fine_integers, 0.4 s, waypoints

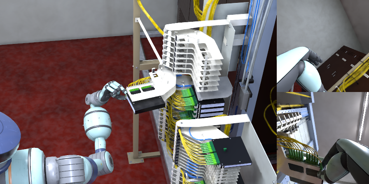R 452 -475 1039, -76 -63 11, 9 7 99, 0, tips 14 37 124, 16 57 124, 7 44 64, -10 43 57. L 514 113 1167, 21 -98 5, -96 -22 -20, 96, tips 15 12 123, 21 -106 124, 4 -106 125, -13 -107 122. Camera -992 -296 2306, 75 -12 -65, -15 -99 1
45210,-47492,103868,13582,-6351,-7155,0,1447,3694,12369,1615,5661,12444,689,4431,6435,-1015,4303,5663,51366,11313,116659,12461,-12281,15352,9600,1502,1195,12310,2112,-10563,12425,396,-10617,12531,-1257,-10692,12153

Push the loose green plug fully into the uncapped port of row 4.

41708,-49879,103948,13975,-4973,-5640,28,1594,4209,12244,1699,5120,12265,680,4366,6494,-1013,4307,5656,51337,11307,116698,12454,-12287,15361,9600,1502,1195,12310,2112,-10563,12425,396,-10617,12531,-1257,-10692,12153
